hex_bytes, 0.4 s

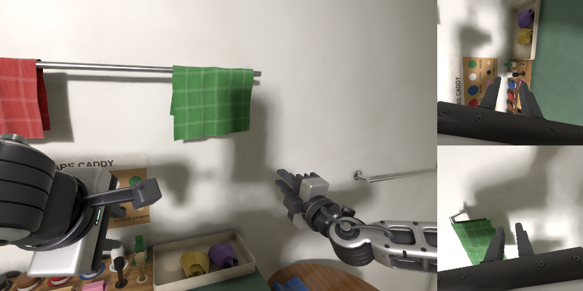R 161 193 509, -29 -17 94, -5 98 17, 20. L -162 195 294, -3 64 77, 2 77 -64, 34. Base. Head -8 12. Camera 1302, 0 21 98, 100 0 0

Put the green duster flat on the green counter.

7C58048838F6805800B0587B78D8E1A1283E7F8B1F800800800800800
